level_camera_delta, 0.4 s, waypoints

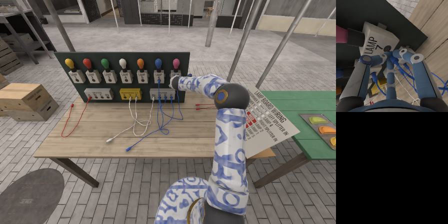R 56 506 782, 0 53 85, -2 85 -53, 10, tips 0 -12 146, 14 3 146, -13 3 145. Base. Head 0 46. Camera 774, 0 72 70, 100 0 0

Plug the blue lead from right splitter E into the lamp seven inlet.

R499500507504502500490t500503498i489496495m511496494
